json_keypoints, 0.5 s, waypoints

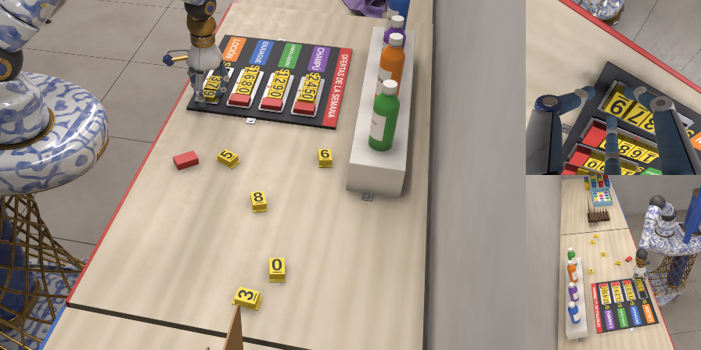R 365 359 36, 0 -1 -100, 0 100 -1, 47, tips 0 -38 147, 25 12 149, -26 12 150. Base. Camera 791 -866 945, -16 71 -68, 98 22 0
{"arm": {"points": [365.4, 360.2, 156.1, 364.8, 325.7, 36.3, 365.1, 392.9, 35.8], "thumb": [0.0, -38.5, 146.6], "index": [25.5, 11.6, 149.3], "middle": [-25.9, 11.6, 149.6]}, "base": [0.0, 0.0, 0.000]}

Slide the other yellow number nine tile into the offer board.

{"arm": {"points": [365.9, 372.2, 155.4, 365.5, 345.3, 35.5, 365.7, 397.5, 35.2], "thumb": [0.0, -39.1, 146.5], "index": [14.5, 10.3, 146.6], "middle": [-14.5, 9.3, 146.3]}, "base": [0.1, 0.0, 0.000]}
